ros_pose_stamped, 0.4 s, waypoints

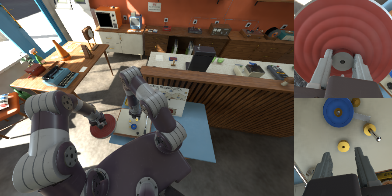R 373 -138 116, -1 0 -100, 71 71 -1, 42. L 419 125 192, 1 0 -100, 0 -100 0, 38. Base. Camera 7 -36 927, 51 -29 -81, -49 -87 0
right_pose: {position: {x: 0.3730, y: -0.1378, z: 0.1158}, orientation: {x: -0.382, y: -0.924, z: 0.002, w: 0.004}}
right_gripper: {position: 0.0416}
left_pose: {position: {x: 0.4189, y: 0.1252, z: 0.1922}, orientation: {x: -1.000, y: 0.001, z: -0.003, w: 0.001}}
left_gripper: {position: 0.0375}
base: {forward: 0.0000, left: 0.0000, turn_left: 0.000}

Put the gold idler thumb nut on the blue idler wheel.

right_pose: {position: {x: 0.3730, y: -0.1373, z: 0.0775}, orientation: {x: -0.382, y: -0.924, z: 0.002, w: 0.003}}
left_pose: {position: {x: 0.4191, y: 0.1249, z: 0.1939}, orientation: {x: -1.000, y: 0.001, z: -0.003, w: 0.001}}
left_gripper: {position: 0.0275}
